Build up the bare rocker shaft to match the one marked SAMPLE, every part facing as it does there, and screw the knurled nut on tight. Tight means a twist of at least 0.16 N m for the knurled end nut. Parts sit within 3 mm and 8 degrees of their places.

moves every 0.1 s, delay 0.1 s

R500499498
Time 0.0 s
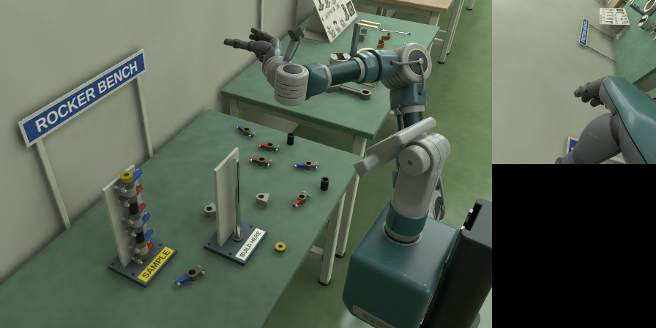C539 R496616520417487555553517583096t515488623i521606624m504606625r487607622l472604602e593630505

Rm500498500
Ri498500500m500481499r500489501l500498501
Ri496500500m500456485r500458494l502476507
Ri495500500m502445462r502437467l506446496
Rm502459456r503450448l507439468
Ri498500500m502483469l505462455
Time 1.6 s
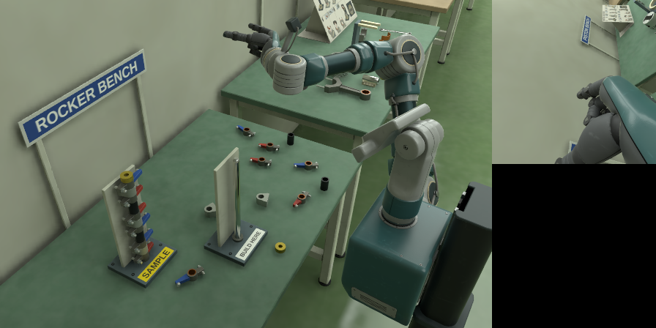C539 R495616536416488553551517585072t515488623i515605624m506544575r490541566l479539559e592630524

B531449512
B532448513
B531448513
B530449512
B527453511
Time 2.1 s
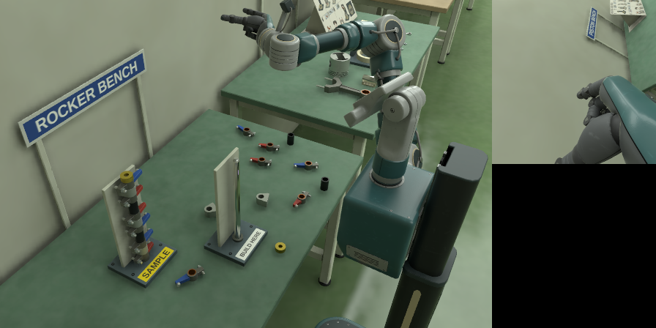C539 R491617563414488549547517587072t515488623i515605624m506544575r490541566l479539559e589630555

B524459510
B520466509
B516474507
B510484504
B504493501
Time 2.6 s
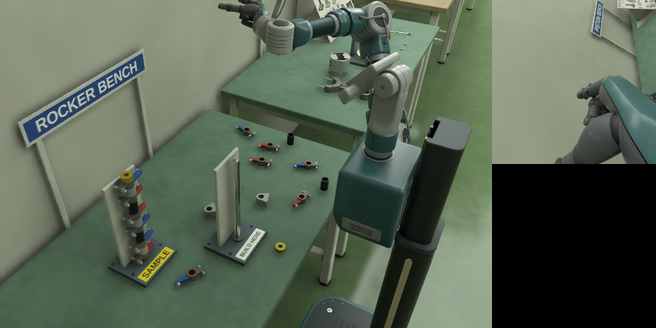C539 R489617580412488546544517588072t515488623i515606624m506544575r490541566l479539559e587630574

hold
hold
hold
hold
hold
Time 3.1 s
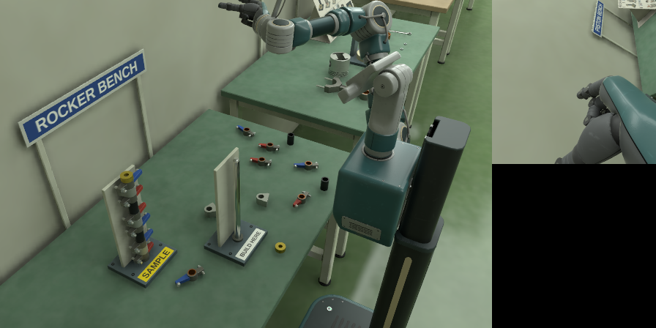C539 R489616580412487546544517588072t515488623i515606624m506544575r490541566l479539559e587630575

hold
hold
R500502501496499500500t500502501i500498501
R500506505492497500500t500507501i500493501
R499513512486495501500t500512501i500488501
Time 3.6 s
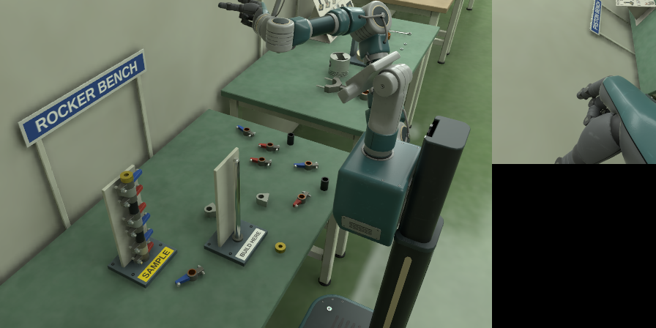C539 R489618581412490545543522588068t515490623i515602625m506544575r490541566l479539559e587631576

R497518516481494501500t500514501i500489500
R495526520475493501500i500493499
R495532521471492502500i500492500
R496536522468491502500t500503498i500488500
R497537521468491503500t500508499i500488500
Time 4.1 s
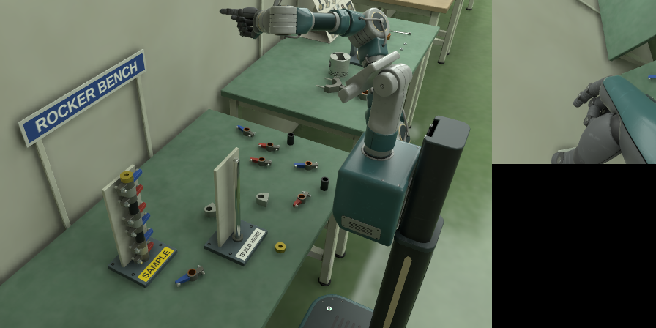C539 R486633592406506534530562573044t515505625i515584626m506544575r490541566l479539559e591643588

R498539519468492504500t500511500i500489500e515531523
R499542518468493504500t500511500i500495500e517532521
R501543518467494504500t500501500i500499500e518535520
R503545518467494505500t500505500i500493499m500500498r500500498l500500499e519538519
R505547517467496505500t500502500i500498500m500500499r500500499l501500500e522539517
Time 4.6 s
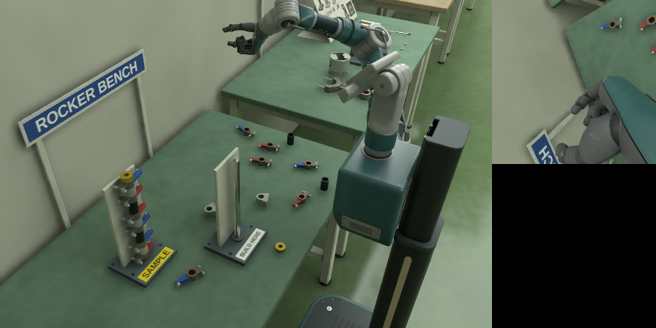C539 R486656602402512517516595527029t515515624i516574625m506544574r490541566l478539559e599660598

R507549516468497505500t500504500m500500501e524539514
R509550514469498506500t500504500i500498500m500500501e525539511
R512551513470499506500t500502500i500501500r500500501e529536507
R514551510471501506500e530535504
R515551506471502507500i499502500e530533501
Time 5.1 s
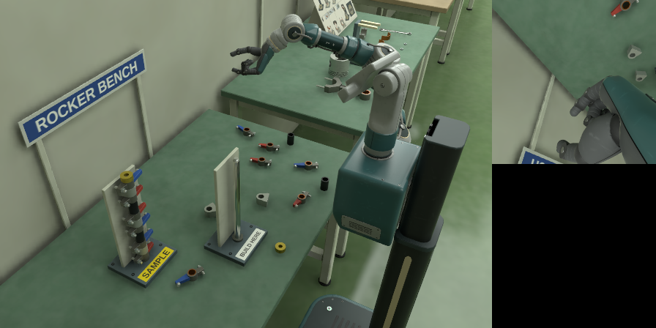C539 R491683610401508509505596472023t515520624i516573625m506544574r490540566l479539559e613679603

R516551501471504507500
R517550497471505508500
R515545489471506510500
R512538483470508511500
R506526480471510511500
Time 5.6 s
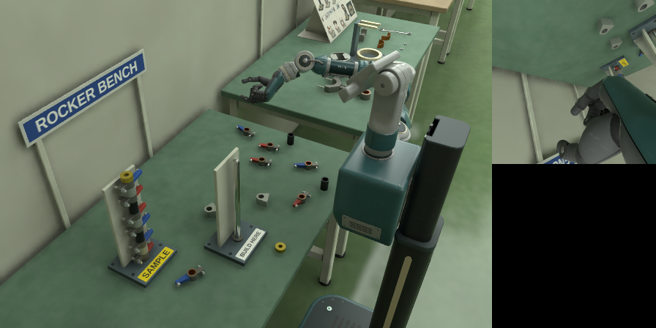C539 R499707607402498519485567428024t515520624i515574625m506544574r490540566l479539559e628692601

R501514480472512511500
R496505484473514511500
R494499488474515509500
R493497494478514506500
R493497497481513503500
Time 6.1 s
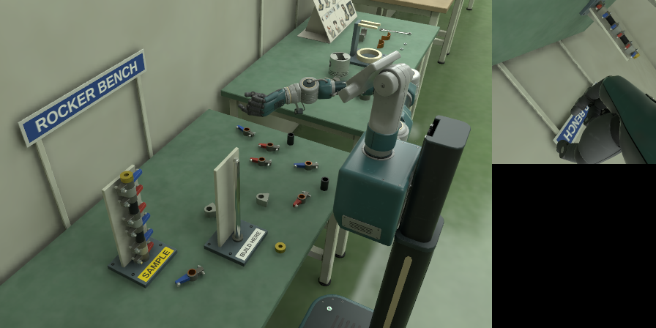C539 R497711602411495545456524414024t515520624i515574625m506544574r490540566l479539559e631695600

R493498499482513501500
R492500501480514499500
R490503503476517496500e486506504
R491509504474518492500
R493517503474517488500
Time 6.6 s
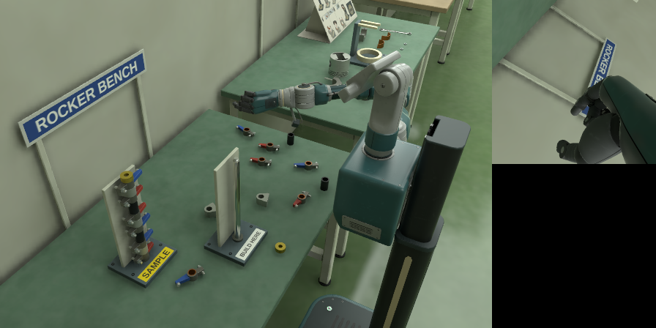C539 R493714604427522565432494427024t515520624i515574625m506544574r490540566l479539559e625698602

R496521502475514484500
R499525498476512481500
R502527494476509479500
R505527490476507478500
R509526488476504477500
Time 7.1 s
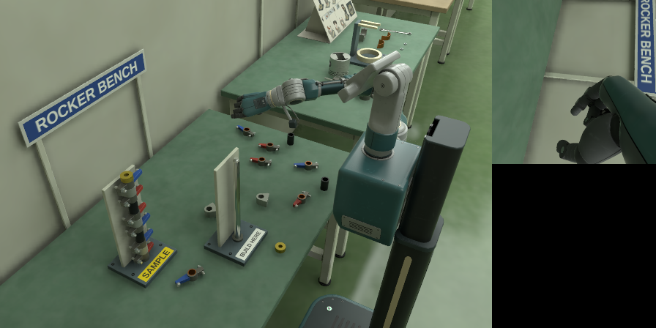C539 R494729603457570557416492447024t515520624i515574625m506544574r490540566l479539559e614696604

R511524485475502477500
R513521484474500478500
R515518484474499479500
R517515486473498480500
R518512487472497481500e489502501
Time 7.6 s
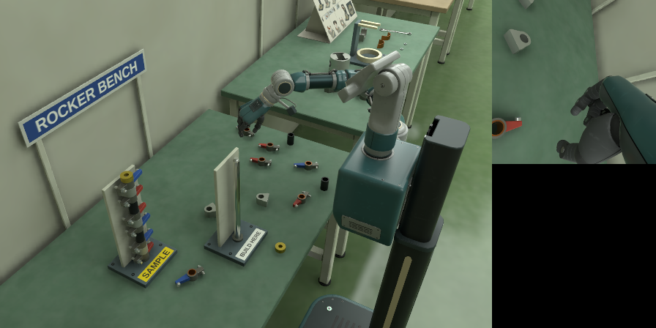C539 R503742595491598517414501448024t515520624i515574625m506544574r490540566l479539559e607696605

R518510492471497483500e490502501
R518508496470498486500e493508500
R517506502472499489500e494512500
R516506505476500492500e495510500
R513506507481501494500
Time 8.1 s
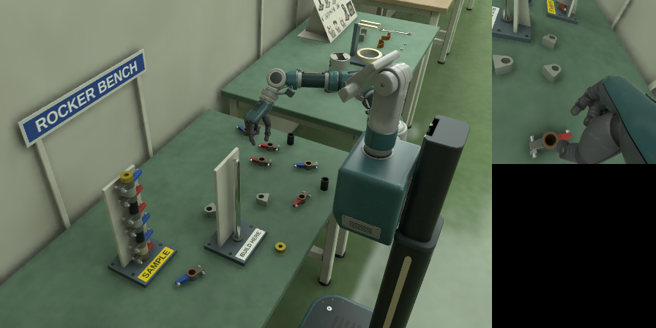C539 R513746592513594467416493447024t515520624i515574625m506544574r490540566l479539559e604699606

R510504506486502496500
R505502503492502498500
R502501501
hold
hold
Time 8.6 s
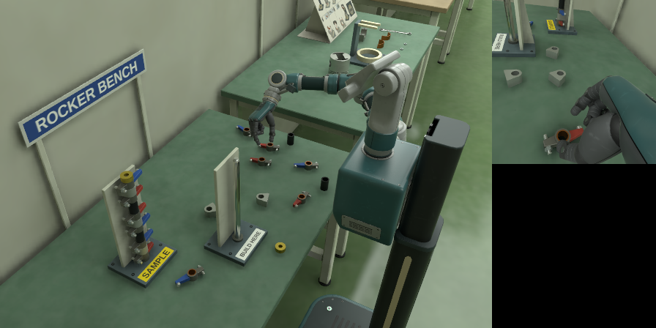C539 R515748594516588455414489450024t515520624i515574625m506544574r490540566l479539559e604701605

hold
hold
R501499498
R501498497
hold
R500499498
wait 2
R499508497
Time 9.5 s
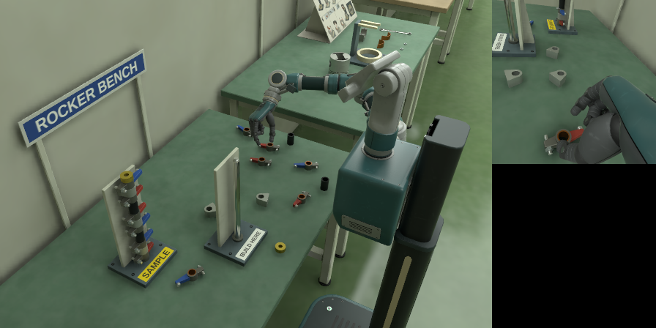C539 R516747593516588455414489450024t515520624i515574625m506544574r490540566l479539559e604701605

R497517495
R495525494
R494529493
R495529493
R497525494
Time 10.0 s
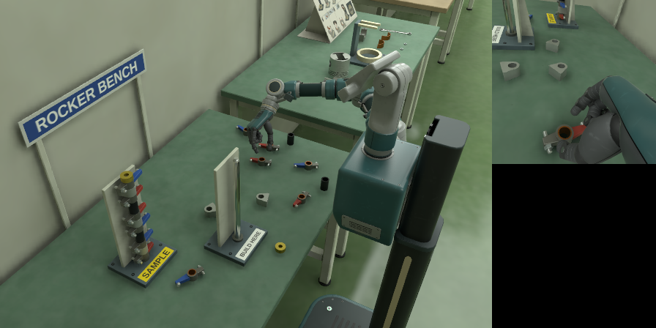C539 R513759591516588455414489450024t515520624i515574625m506544574r490540566l479539559e601706605

R499519496
R500514497
R501508498
hold
hold
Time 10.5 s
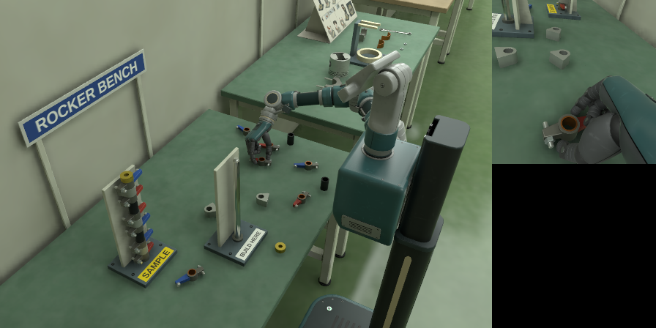C539 R513767590516588455414489450023t516520624i515574625m506544574r490540566l479539559e600708605

Rt499503500i500497500
Rt499508500i500491500
Rt499512500i500488500
Rt499503499i500497499
Rt500506498i501493498m500500498r500500498l500500499
Rt501512496i502488496m500500497r500500497l500500497
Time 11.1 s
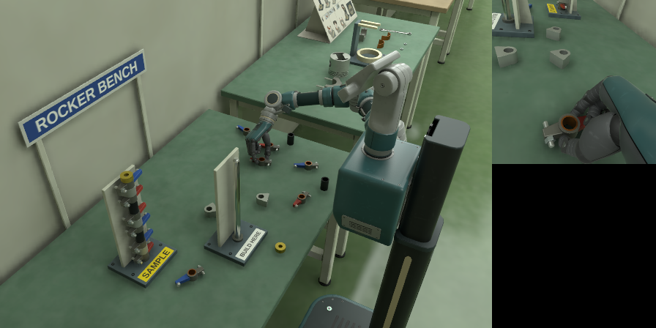C539 R513767590516588455414489450015t515526624i515568626m506544574r490540566l479539559e600708605

Rt501515496i502485496m500500497
Ri502485496m500500497r500500497l501500497
Rt500509498i501490498m500500497r500500497
Rt500506499i501494499m500500497l501501498
Rm500500497r500500497l500500498
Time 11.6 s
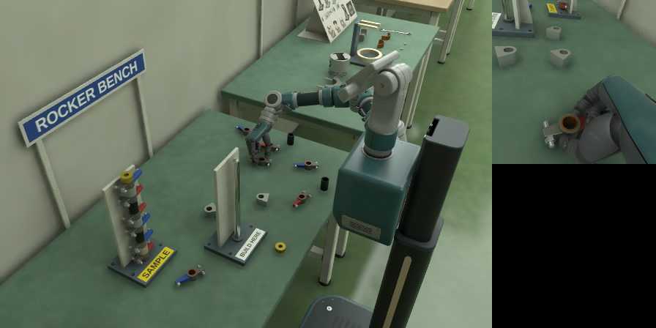C539 R513767590516588455414489450014t515527624i515567625m506544569r491540561l480539555e600708605

R500497499i501493498m500500497l500500498e497496501
R500489499t501507499m500500497r499500497l500500498
R499479500
R499467501t502510498i501492498m500501498r500501498l500501499
R499459502t501509498i501493499m500501498
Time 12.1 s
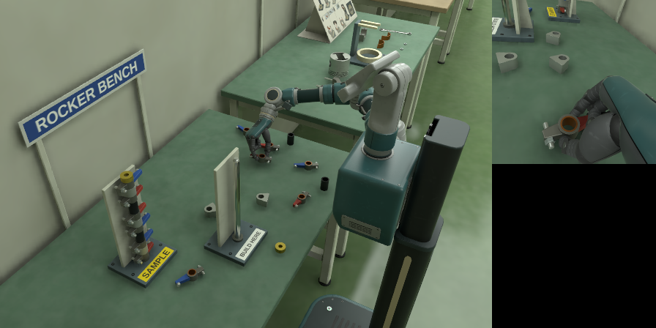C539 R513759590516588455414489450014t515526624i515566625m506544565r490540558l479540552e601705605

R499458501t501510497i501491498l500501499
R500462500t502512497i502489497r499501499l500501499
R500470499500499499500t502513497i502487497
R501479499t502515496i502486496r499501499l500501499
R500489499t502516495i502484495r500502499
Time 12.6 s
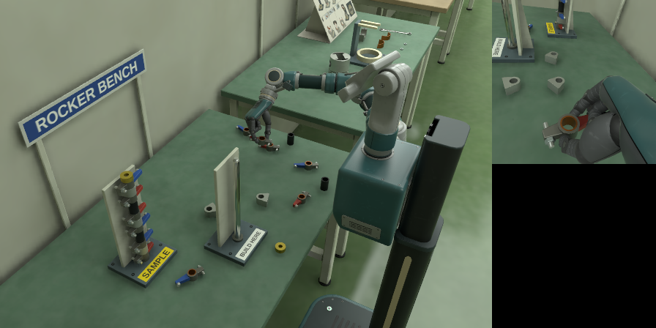C539 R512742591517588455414490449014t515527624i515566625m506545563r490542557l478541551e601701606

Re500496500
hold
Rt502516496
B499501500
B494505500
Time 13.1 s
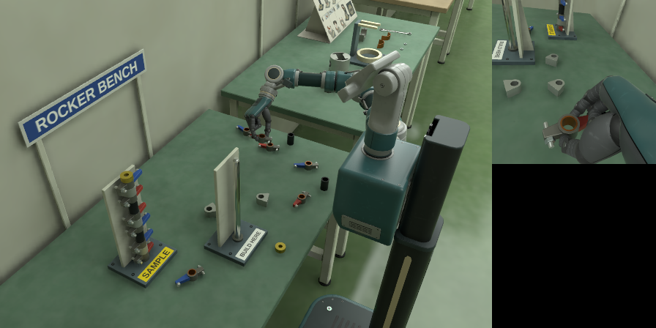C539 R512741591517588455414490449014t515527624i515566625m506545563r490543556l478542551e601699606

B485513500
B475523500
B465532500
B458538500
B454542500
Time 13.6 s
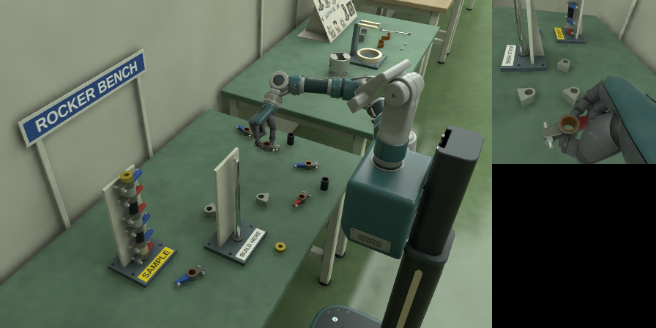C539 R518741573516588455414490449014t515527624i515566625m506545563r490543556l478542551e607699588

B453543500
B454541500
B458537500
B465532500
B474525500
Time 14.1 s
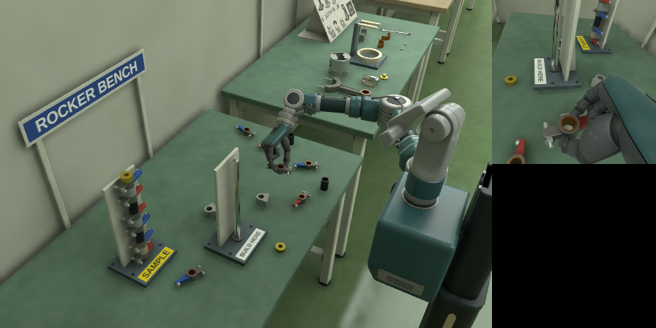C539 R528741544516588455414490449014t515527624i515566625m506545563r490543556l478542551e617699558

B484515500
hold
hold
hold
hold
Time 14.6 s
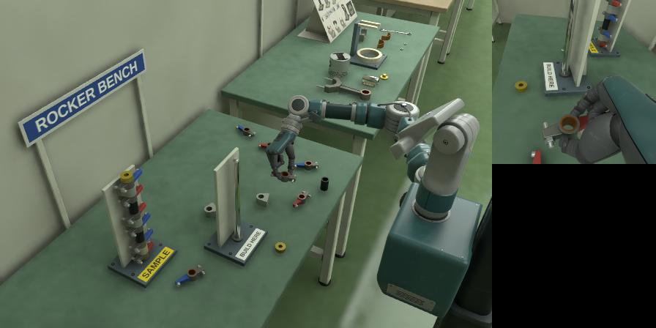C539 R529742540517587454414490449014t515527624i515566625m506545563r490543556l478542551e618700553

hold
hold
hold
hold
R500490497500501500500
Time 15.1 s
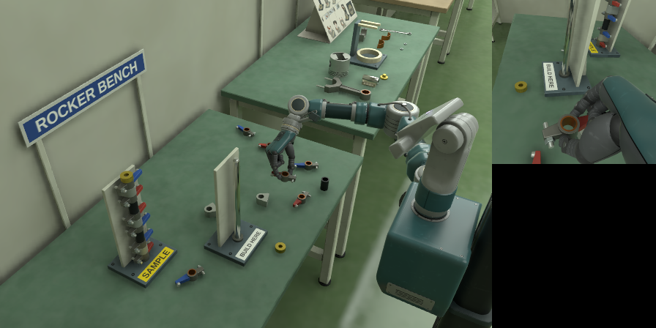C539 R529741539516588455414490449014t515527624i515566625m506545563r490543556l478542551e618699553

R500479495500504501500
R499466494500509501500
R499459494500515500500
R498452493500522500500
R497449492500527500500
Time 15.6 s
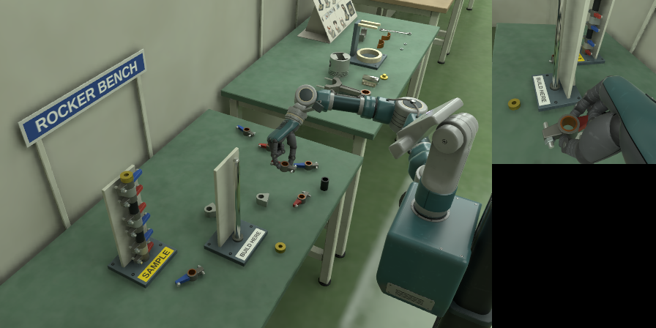C539 R528724536506588453406489469014t515527624i515566625m506545563r490543556l478542551e626695553

R497448490500529499500
R496448489500530499500e519484496
R495449487500530500500e512484497
R493449485500529500500e504484498
R491451483499529500500
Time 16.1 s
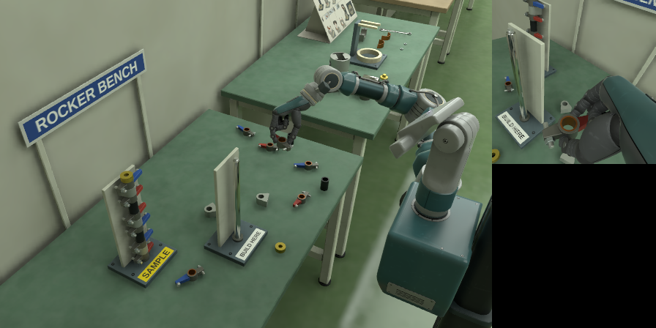C539 R524697531481588457403489521014t515527624i515566625m506545563r490543556l478542551e634687551

R489452480499530500500
R486454476500530499500
R483458473500530499500
R479466469500529500500
R476475465500529500500e452458488
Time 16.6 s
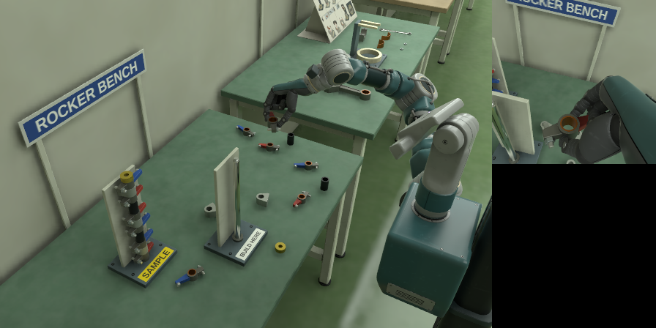C539 R515675520461588472427489568014t515527624i515566625m506545563r490543556l478542551e618672550

R472487460500529500500e445456481
R470497457500528499500e440459474
R468506457499524499500e439468470
R469511459499519500500e444477469
R475516467500511500500e458488476
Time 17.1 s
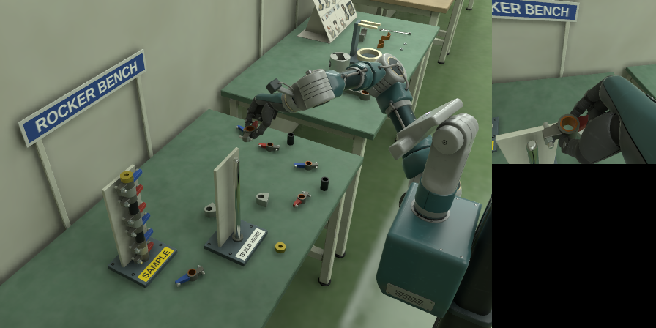C539 R498674500453588491464490593014t515527624i515566625m506545563r490543556l478542551e588652537

R483520476
R491520487
R497518493
R500510497
hold
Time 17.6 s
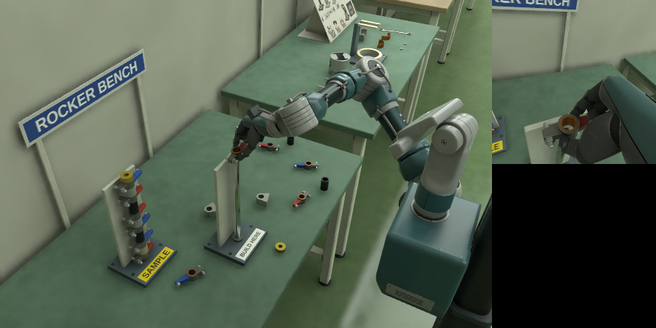C539 R493683493453588493467490594014t515527624i515566625m506545563r490543556l478542551e579653533

hold
hold
R500501500498501504500
R499504502496502507500
R499504502497501505500
R500502500499500502500
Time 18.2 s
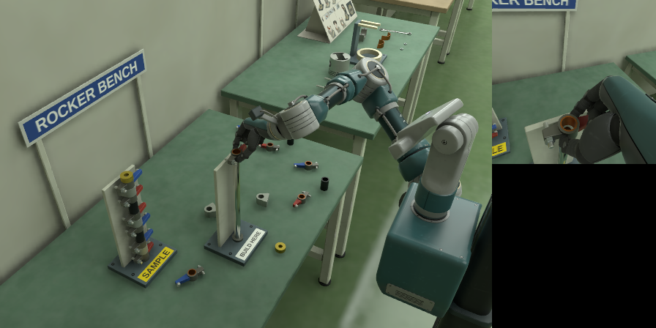C539 R492684494448585491469491595014t515527624i515566625m506545563r490543556l478542551e580656535

R500501498
R501502498
R501505498t502517495i503486496
R501509498
R500514498
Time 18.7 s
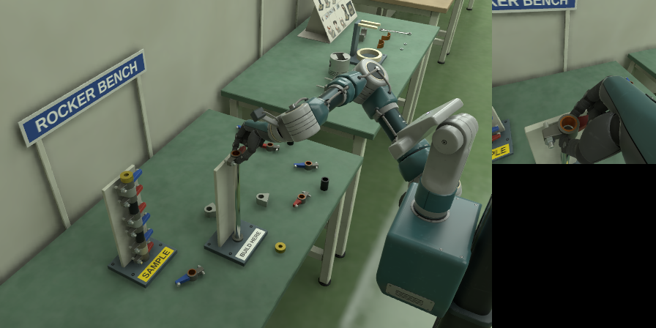C539 R492687494447584491469491595014t515527624i516566625m506545563r490543556l478542551e580657536

R499520498e498507503
R499529499e497511504
R500537499e495516505
R500544499e494520506
R499547499e492522505
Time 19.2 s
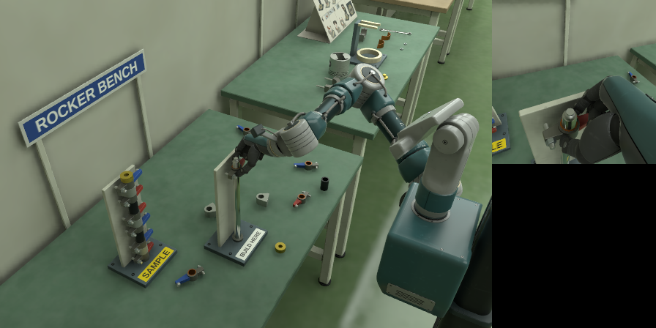C539 R492701494447584491469491595013t514527624i516566625m506545563r490543556l478542551e578663538

R500548499e492523504
R500548498e491524503
R500549498e491525503
R500549499e491526502
R500549499t505517496i501485496e491527501
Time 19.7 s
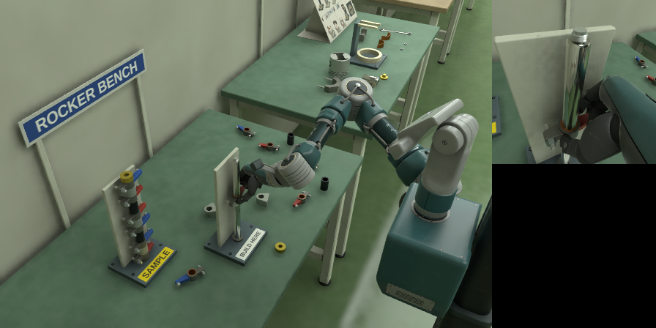C539 R492727494447584491469491595013t514527624i516566625m506545563r490543556l478542551e573676539

R499548499e491526500
R499545499499501500500e491526498
R500542499499500500500e493525498
R499536499500497500500e498522501
R499530499500495500500e502518503
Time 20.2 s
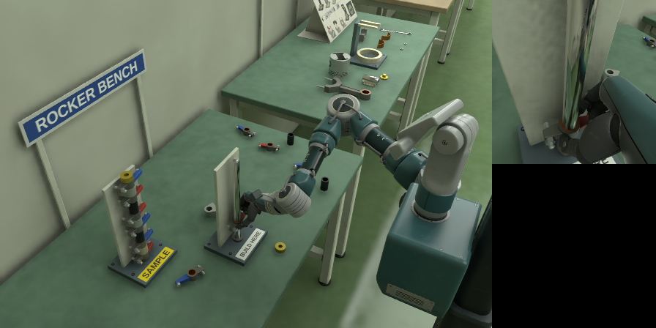C539 R492751494448585490469492595013t516527624i515566625m506545563r490543556l478542551e569689539

R499521500500495501500e505516504
R499513500500495501500e507513505
R499506499
hold
hold
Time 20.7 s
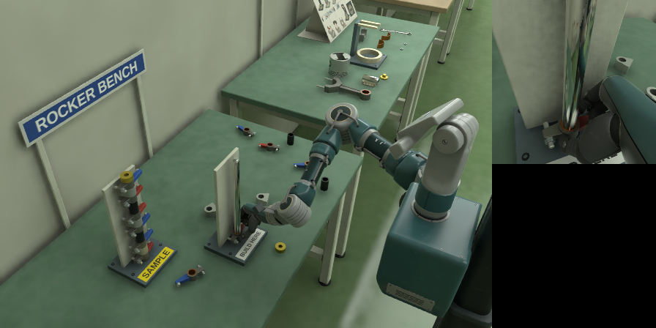C539 R492760494448584486462491592014t516527624i515566625m506545563r490543556l478542551e571694540

R499500499t502513497i502489497
Rt501504499i501496499
Rt500499500i500501500
Rt500499500i500501500
Rt500499500i500502500
Rt500498500i500503500
Rt500497500i500504500
Ri500505500
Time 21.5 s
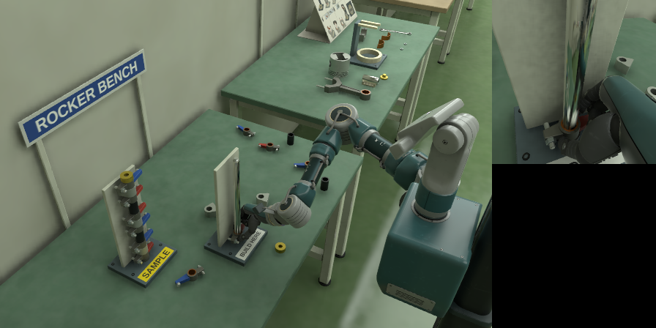C539 R492760494448584486462491592018t515523624i515567625m506545563r490543556l478542551e571694540

Ri500506500
hold
R499497500i500506501
R501490500i500506501
R505481502i500507501
R514475505
